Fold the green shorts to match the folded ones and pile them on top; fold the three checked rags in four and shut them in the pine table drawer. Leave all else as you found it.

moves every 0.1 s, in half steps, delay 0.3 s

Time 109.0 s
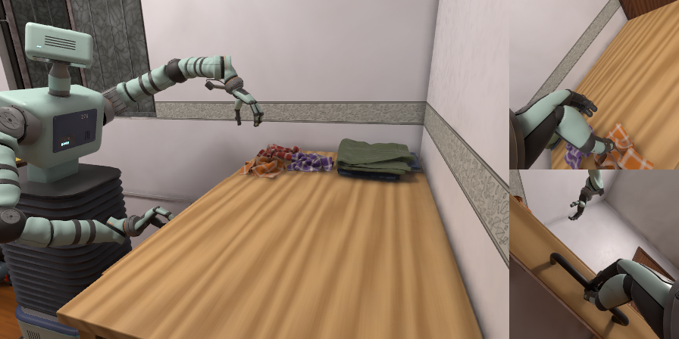C518 R434612468592534479533406492000t513535603i518542604m503539602e339588430 L492546515500600500414500551052t512493604i517428605m503429605e422503584

R449492521
R449492521
R450492520
R450492520e482502495
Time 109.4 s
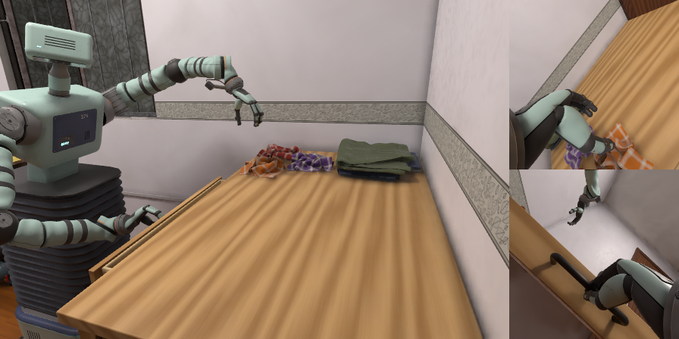C518 R425612472592534479533406493000t513535603i517542604m503539602e334589429 L492546515500600500414500551052t512493604i517428605m503429605e422503584

R450492520
R450492520
R450492520
R450492520
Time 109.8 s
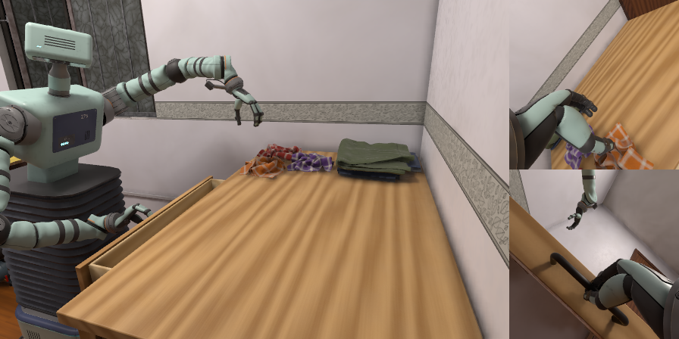C518 R416612475592534479533406493000t513535603i517542604m503539602e329591429 L492546515500600500414500551052t512493604i517428605m503429605e422503584

R449492521
R450492520
R454492520
R460492518t506527484m501499499e489502499
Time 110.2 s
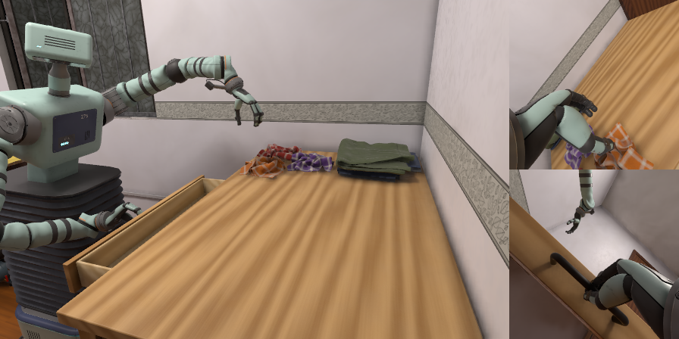C518 R408612478592534479533406492000t513535603i517542604m503539602e324592429 L492546515500600500414500551052t512493604i517428605m503429605e422503584

R466492514
R474492512
R482492509
hold
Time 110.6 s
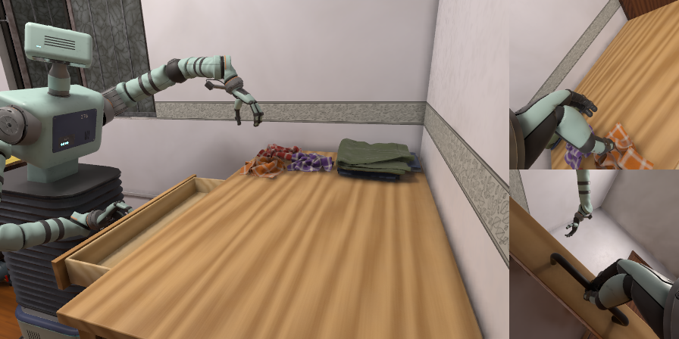C518 R400612481592534479533406493000t513535603i516542604m503540602e320593429 L492546515500600500414500551052t512493604i517428605m503429605e422503584

hold
Rt504521490i500487494
Rt501507497i500495498m500499499
R491492504t500499500i500501500m500501500
R493492505501498503500t500501500i500500499
Rt500501499i500501499m500501500
